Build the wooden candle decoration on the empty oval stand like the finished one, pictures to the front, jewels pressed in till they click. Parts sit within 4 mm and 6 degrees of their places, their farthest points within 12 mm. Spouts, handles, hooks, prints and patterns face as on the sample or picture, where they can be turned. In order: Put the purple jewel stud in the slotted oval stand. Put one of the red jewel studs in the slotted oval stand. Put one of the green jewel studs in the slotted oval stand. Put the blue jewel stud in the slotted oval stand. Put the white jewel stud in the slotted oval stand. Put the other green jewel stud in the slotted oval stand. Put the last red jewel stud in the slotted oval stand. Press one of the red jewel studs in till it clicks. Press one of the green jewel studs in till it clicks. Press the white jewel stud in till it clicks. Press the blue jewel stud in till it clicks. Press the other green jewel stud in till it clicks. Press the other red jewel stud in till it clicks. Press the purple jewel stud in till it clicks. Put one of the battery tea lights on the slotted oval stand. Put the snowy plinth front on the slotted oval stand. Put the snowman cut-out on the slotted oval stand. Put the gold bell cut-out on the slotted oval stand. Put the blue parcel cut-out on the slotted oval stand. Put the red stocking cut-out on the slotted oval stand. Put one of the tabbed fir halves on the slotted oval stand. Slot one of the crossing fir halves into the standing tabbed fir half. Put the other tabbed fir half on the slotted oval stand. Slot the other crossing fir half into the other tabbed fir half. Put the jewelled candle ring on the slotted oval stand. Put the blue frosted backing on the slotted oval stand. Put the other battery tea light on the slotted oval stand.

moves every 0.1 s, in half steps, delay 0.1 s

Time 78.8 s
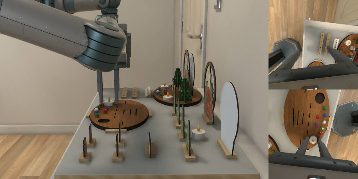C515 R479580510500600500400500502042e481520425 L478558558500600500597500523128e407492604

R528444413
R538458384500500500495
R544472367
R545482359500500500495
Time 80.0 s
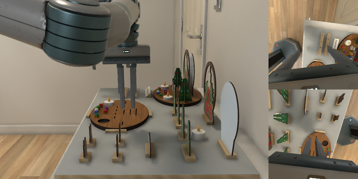C515 R499569452500600500400500502018e474508371 L478558557500600500597500523128e407492604

R547494357
R547502361
R541510372
R534528394500500500500
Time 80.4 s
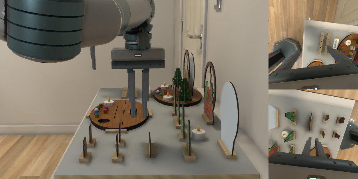C515 R506569433500600500400500502018e466504356 L478558557500600500597500523128e407492604

R525546421
R517556450
R508552473
R504538488
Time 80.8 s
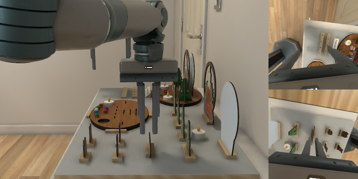C515 R510576421500600500400500502018e462505350 L478558557500600500597500523128e407493604

hold
R498508500
hold
hold
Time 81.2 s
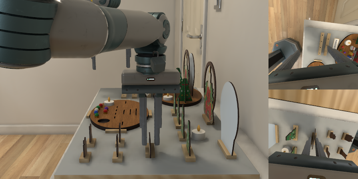C515 R510580420500600500400500502018e462506350 L478558557500600500597500523128e407493604

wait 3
R496498503
hold
hold
R498496502
hold
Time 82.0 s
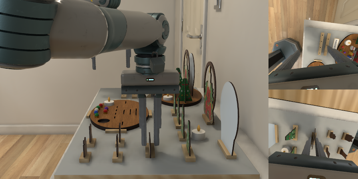C515 R510580420500600500400500502018e462506350 L478558557500600500597500523128e407492604

hold
R498498502500500500482
R498498502
hold
hold
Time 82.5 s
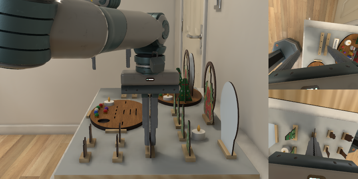C515 R510580420500600500400500502002e462506350 L478558557500600500597500523128e407492604

R500492500
R500484500
R497472504
R497456510
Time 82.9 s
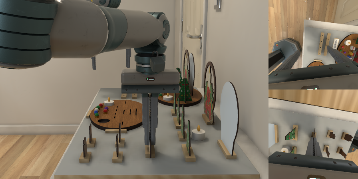C515 R510579420499600500400499502002e462505350 L478558557500600500597500523128e407493604

R492446529
R482444560
R473452593
R466462619
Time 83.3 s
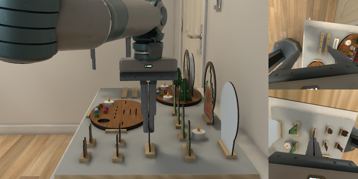C515 R508571427500600500400500502002e465504354 L478558557500600500597500523128e407493604

R464476634e558516595
R461484640
R461490642
R459492642
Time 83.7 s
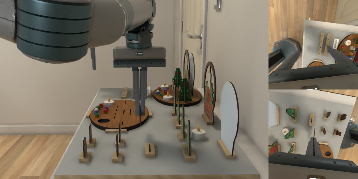C515 R503569447500600500400500502002e473507368 L478558557500600500597500523128e407493604

R461494644
R461496644
R461498642
R461504638
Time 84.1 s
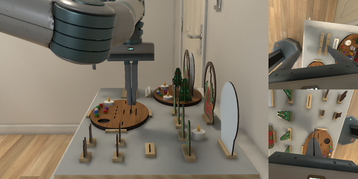C515 R497568472500600500400500502002e480510387 L478558557500600500597500523128e407492604

R466514623
R470528605
R478534578
R483536548
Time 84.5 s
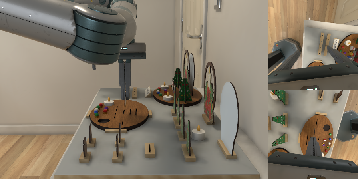C515 R493571486500600500400500502002e482514403 L478558557500600500597500523128e407492604

R491530525
hold
hold
hold
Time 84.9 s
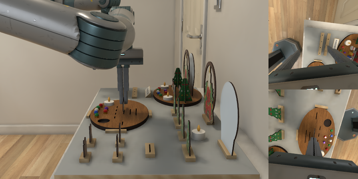C515 R492575489500600500400500502002e482516405 L478558557500600500597500523128e407492604

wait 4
R498498498
hold
hold
R496506499
R494514499
R494516501
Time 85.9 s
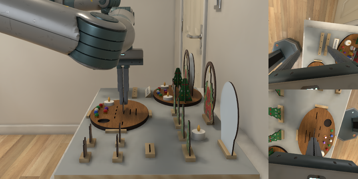C515 R492576489500600500400500502002e482517405 L478558557500600500597500523128e407492604

R496512499
R502506500
R504504499
R508504499
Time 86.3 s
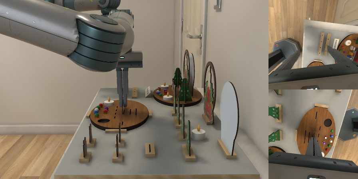C515 R492577489500600500400500502002e482517405 L478558557500600500597500523128e407492604

R510504499
R506506499
R502506500
R498510500
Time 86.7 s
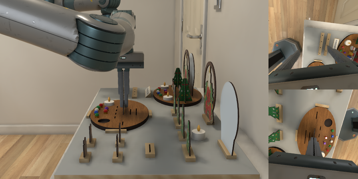C515 R493578490499600500400499502002e482517406 L478558557500600500597500523128e407493604

R496514499
hold
hold
hold
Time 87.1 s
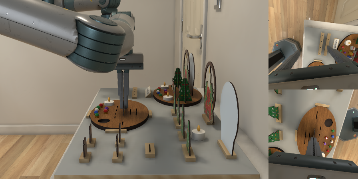C515 R492579490500600500400500502002e481518405 L478558557500600500597500523128e407493604

hold
R498510500
R498516500
hold
hold
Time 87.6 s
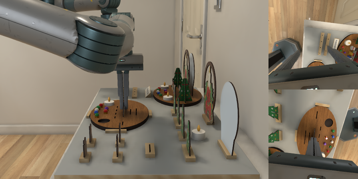C515 R492580490500600500400500502002e481518406 L478558557500600500597500523128e407492604

hold
R498506500
R498500500500500500511
hold
L498498500
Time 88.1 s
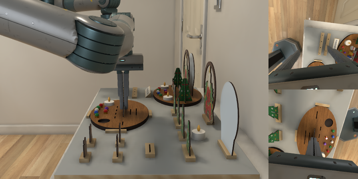C515 R493580490500600500400500502013e481519406 L478558557500600500597500523128e407493604

hold
R496492497
R496486497
R499476494500500500505
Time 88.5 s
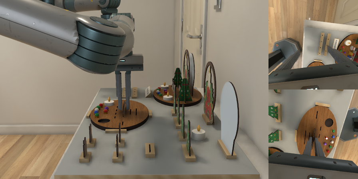C515 R492580490500600500400500502013e481518405 L478558557500600500597500523128e407492604

R499462478
R498452453
R497452417
R495462386
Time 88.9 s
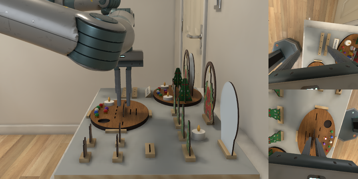C515 R492575486500600500400500502018e482515400 L478558558500600500597500523128e407492604

R494474364
R495486354
R495492352
R495496352
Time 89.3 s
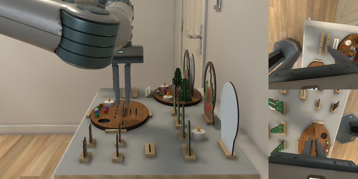C515 R492571466501600500400501502018e477512380 L478558557500600500597500523128e407492604

R495496352
R494498352
R494498350
R494500352
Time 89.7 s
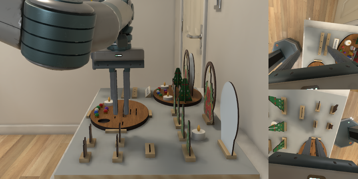C515 R492571444500600501400500502018e468507359 L478558557500600500597500523128e407493604

R495506356
R494512364
R495524382
R495534404
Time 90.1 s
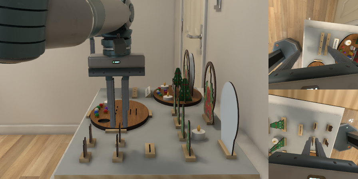C515 R491572422500600500400500502018e456501342 L478558557500600500597500523128e407493604

R496540437498502500500
R497536465
R498524486
R499512496500500500500
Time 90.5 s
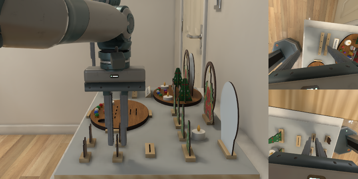C515 R491578412500600500400500503018e451500338 L478558557500600500597500523128e407493604

R498504500
hold
hold
hold
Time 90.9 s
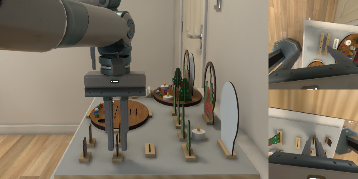C515 R491579412500600500400500503018e451501337 L478558557500600500597500523128e407493604

hold
hold
R497496504
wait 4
R498498502500500500482
hold
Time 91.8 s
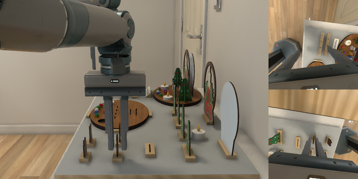C515 R491579412500600500400500503018e451501338 L478558557500600500597500523128e407493604

hold
hold
R498494500
R498484500
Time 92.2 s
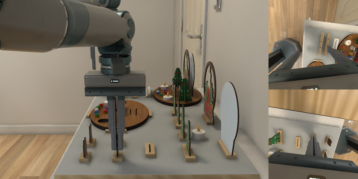C515 R491579412500600500400500503003e451501338 L478558557500600500597500523128e407493604

R498468500
R498450502
R496432512
R494416531e526482520
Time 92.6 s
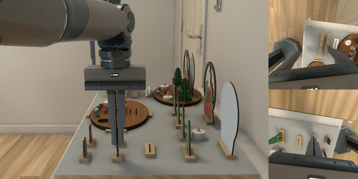C515 R491573412500600500400500503003e451499337 L478558557500600500597500523128e407493604

R494418562
R493436600
R491462626
R491484644
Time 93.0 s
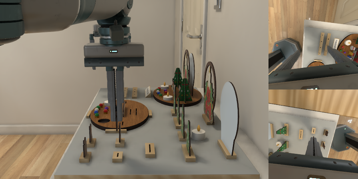C515 R490563424500600500400500503003e459499345 L478558557500600500597500523128e407493604

R490496650
R488502652
R488506654
R488506654
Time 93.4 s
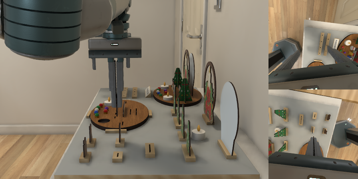C515 R489563447499600500400499503003e472506364 L478558557500600500597500523128e407493604

R490506654
R490506654
R490506654
R488508654e537510650
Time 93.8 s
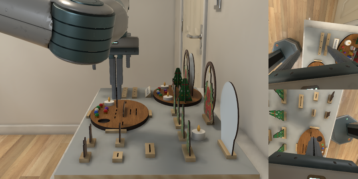C515 R488564473499600500400499503003e480511387 L478558557500600500597500523128e407493604

R488510652e533488646
R489516646e526484641
R491524632
R491536612
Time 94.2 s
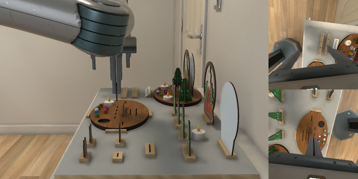C515 R487567492499600499400499503003e484509408 L478558557500600500597500523128e407492604

R493540584
R495542550
R497532526
hold
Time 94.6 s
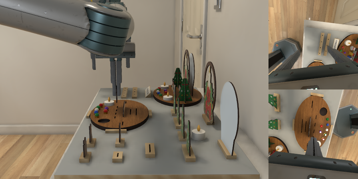C515 R486573503500600500400500503003e484512418 L478558558500600500597500523128e407492604

hold
R498502500
hold
hold
hold
